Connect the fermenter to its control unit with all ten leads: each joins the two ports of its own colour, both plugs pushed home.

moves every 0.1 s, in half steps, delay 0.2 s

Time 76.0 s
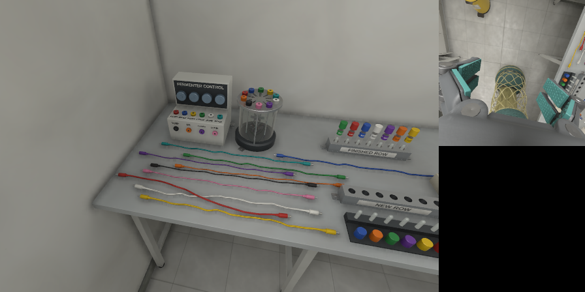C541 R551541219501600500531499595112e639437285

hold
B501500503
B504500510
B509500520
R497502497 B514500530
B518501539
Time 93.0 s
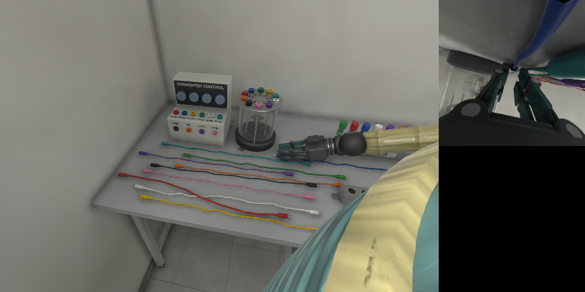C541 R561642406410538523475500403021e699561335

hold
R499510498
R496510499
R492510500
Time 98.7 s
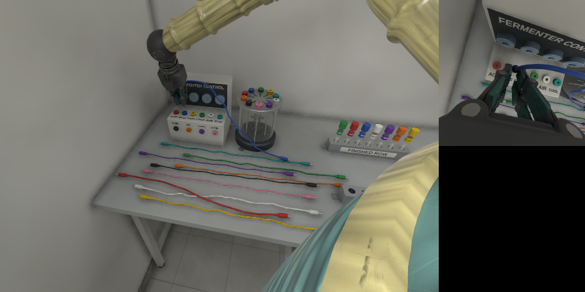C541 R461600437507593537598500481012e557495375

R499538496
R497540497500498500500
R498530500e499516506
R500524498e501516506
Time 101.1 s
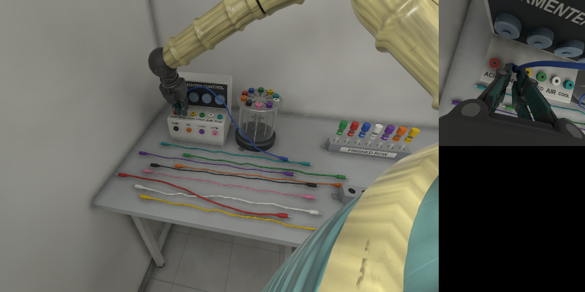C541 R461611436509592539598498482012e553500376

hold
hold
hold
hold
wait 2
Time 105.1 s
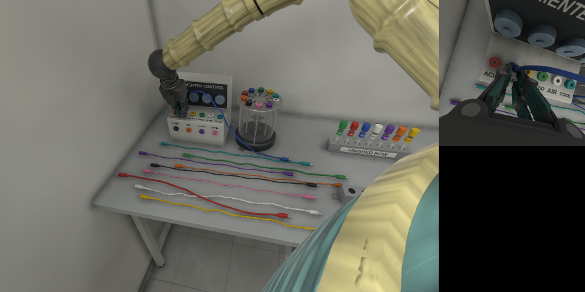C541 R461613436510592538598497482012e552500375

hold
R496500499
R494500501
hold
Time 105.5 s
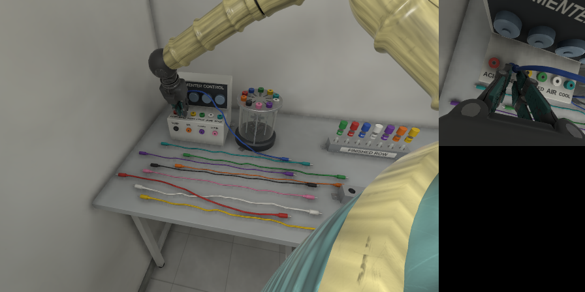C541 R461612436510592538598497482012e552500376

hold
hold
hold
R500486498
R500472498
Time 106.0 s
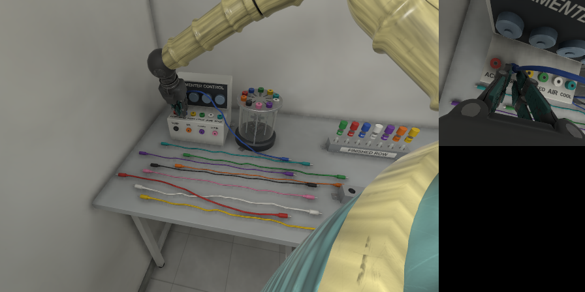C541 R460612437510592538598497482012e552501376

R502466499
R502470499e513488499
R502470500
R502474500
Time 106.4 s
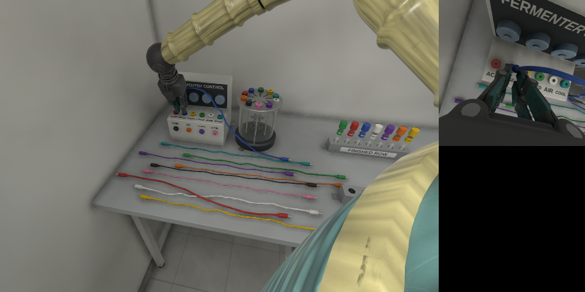C541 R461608436510592538598497482012e553498375

R500484498
hold
hold
hold
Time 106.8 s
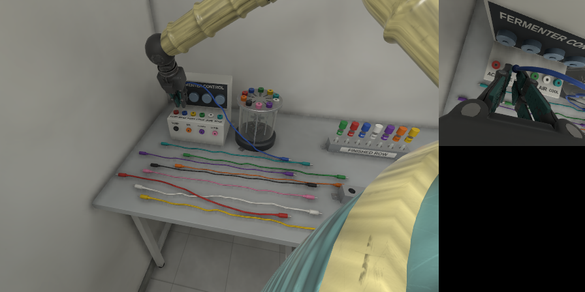C541 R461602436510592538598497482012e555495374

R500500500
hold
hold
R500520500499500504500
R500538498499500506500
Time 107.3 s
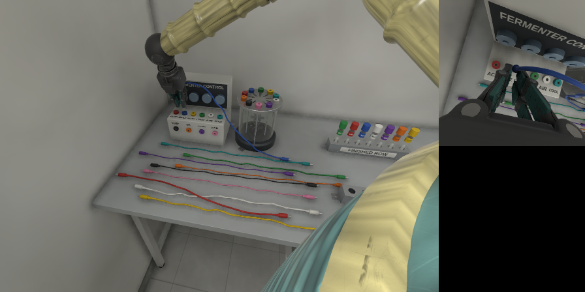C541 R461602436510592538598497482012e554495374

R500540500497500503500e504524511
R498530500e500524510
R498522500
R500518498
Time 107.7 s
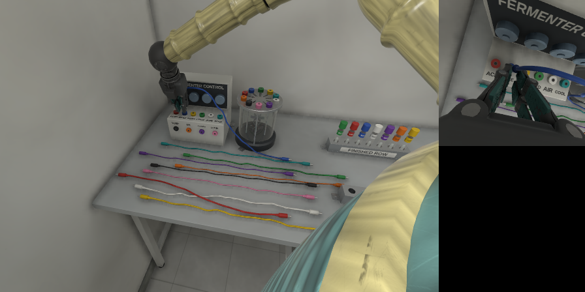C541 R461608436507593537598500482012e555499376

R500516498
R500514500
R500510500500500502500
hold
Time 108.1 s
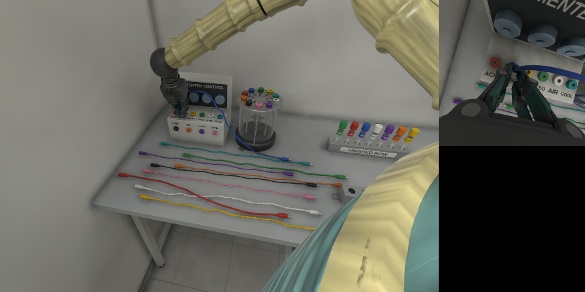C541 R461613436507593537598500481012e554501376

R500510500498500500500
hold
hold
R500506500
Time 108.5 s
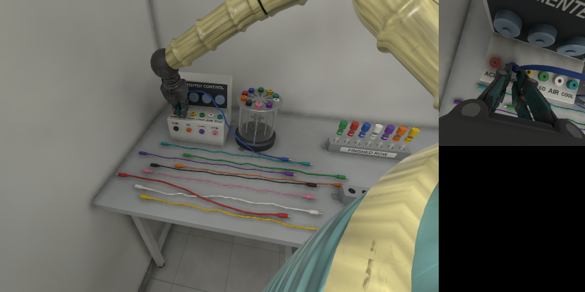C541 R461613436507592538598500481012e554501376

R500502500500500502500
R498500501
R496500501500500500500
R494500501
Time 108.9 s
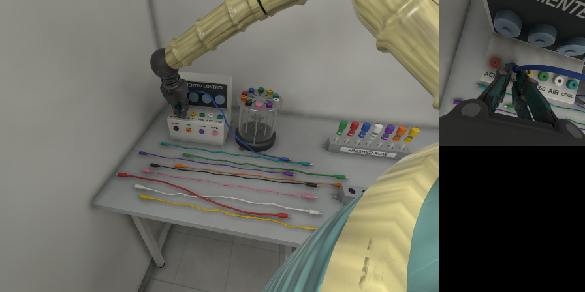C541 R461613436507592538598501481012e554500376

hold
hold
hold
R504498501
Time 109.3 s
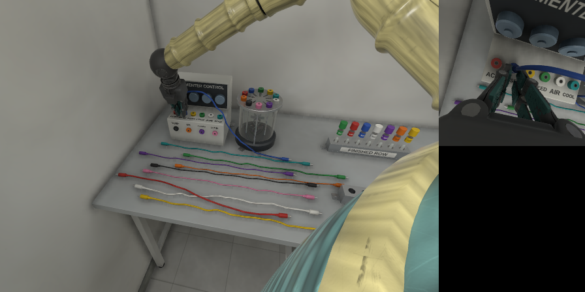C541 R460613436507592538598501481012e553501376

R505496503498500500500
R505500503
R502506500
R500510500
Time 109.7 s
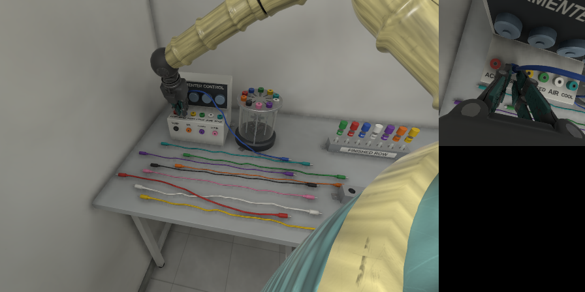C541 R461612437507593537598501481012e554501376

R500512500
hold
hold
R500504500
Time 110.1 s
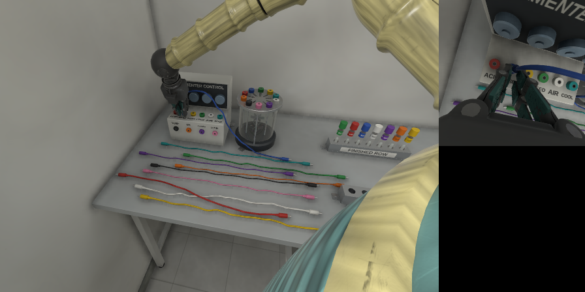C541 R461613437507592538598501481012e554501376

R499498498
R499498496e503504503
R497500493e503504503
R499506494
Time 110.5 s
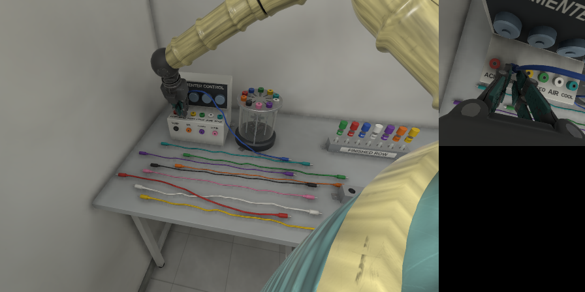C541 R461613437507593537598500481012e554500376

R499512498
R500512498
hold
hold
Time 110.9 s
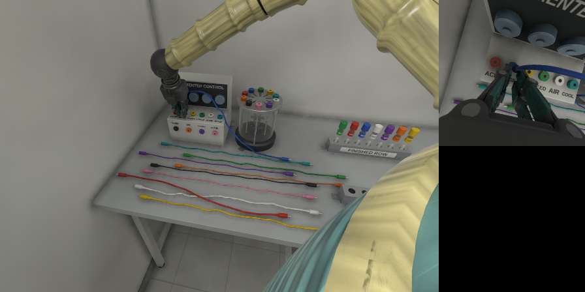C541 R461613436507592538598501481012e554501376

R500504498
R500498498
R502498500
R504502501
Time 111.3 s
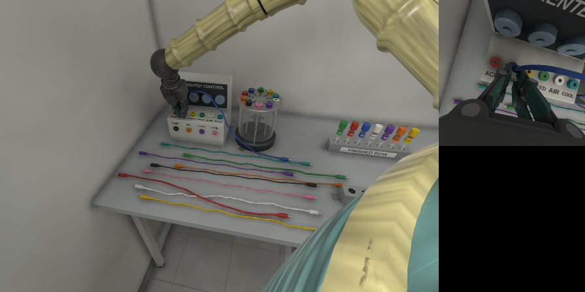C541 R461613436507592538598501481012e554500376

R504508501
R502512500
hold
hold
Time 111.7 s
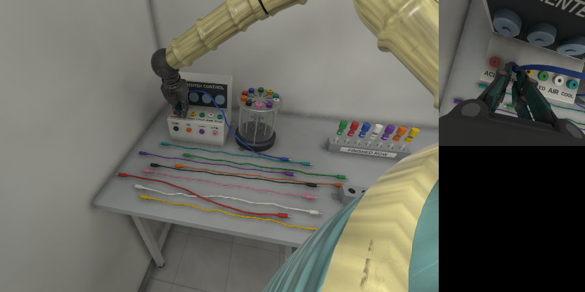C541 R461613436506592538598501481012e554500376

R501504502
R500498502
R497498505
R495500505
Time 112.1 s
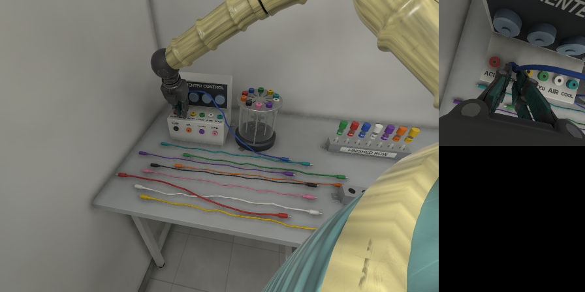C541 R461613436507593537598501481012e554500376

R496506501
R498512500e499510504
hold
R500506498
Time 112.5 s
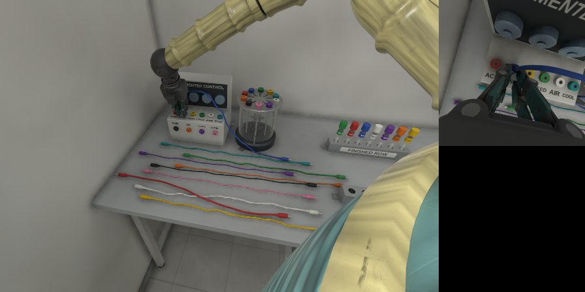C541 R460613437506593537598501481012e553501376

hold
hold
R501508496505500503500
R503514495512500509500
R503520495510500509500
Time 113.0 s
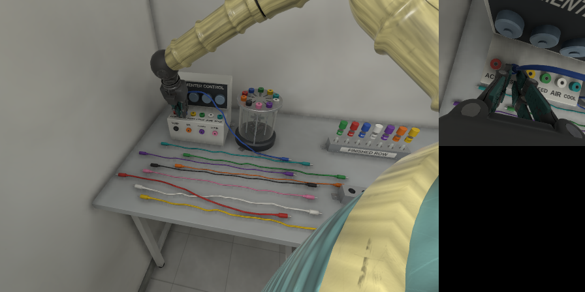C541 R460614437507592538598501481012e553502377

R505526495
R505536495
R507544496490500500500e507532516
R507546497e510536519
